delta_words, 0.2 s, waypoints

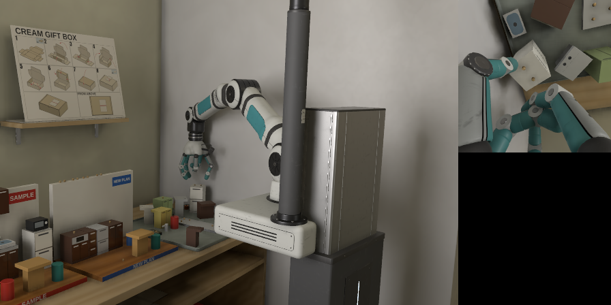R -132 376 1945, 0 100 0, -99 0 16, 64, tips 0 -49 147, -14 4 121, 21 30 147, -20 28 147, 20 7 92. Base. Camera 534, 0 14 99, 100 -3 0

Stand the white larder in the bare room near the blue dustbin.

R down 15 away 4 tipaway 0t500500500i498501498m500499501r500500500l500500501 B500500500
